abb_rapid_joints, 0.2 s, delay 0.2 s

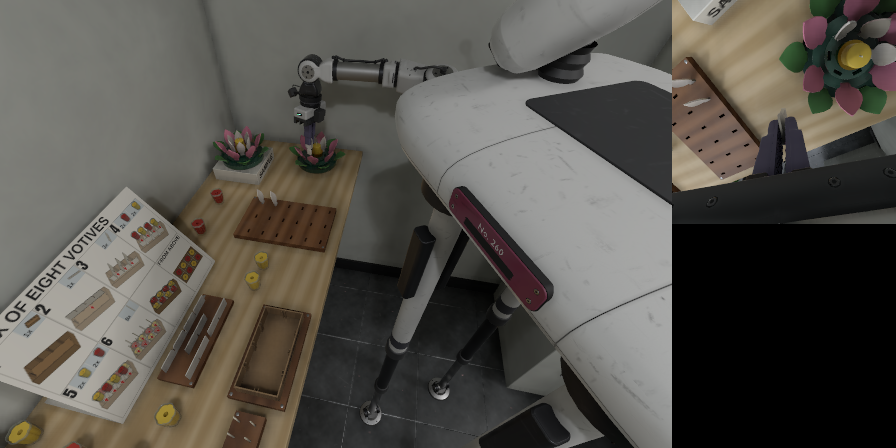R joints 23 106 -92 85 113 -86 20, 759 217 169, -7 11 -99, 65 -75 -13, 6. Torso joints 656. Base. Camera -153 407 768, 65 -20 -74, -30 -95 0
MoveAbsJ [23.4,105.9,-92.1,84.9,112.7,-86.2,19.7], vmax, fine, tool0;
g_MoveTo 5.6;
Set_torso [656.3];
Set_base [0.0,0.0,0.0];

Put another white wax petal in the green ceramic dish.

MoveAbsJ [27.1,107.7,-98.9,80.3,111.3,-78.2,59.9], vmax, fine, tool0;
g_MoveTo 0.0;
Set_base [-0.2,-0.1,0.0];
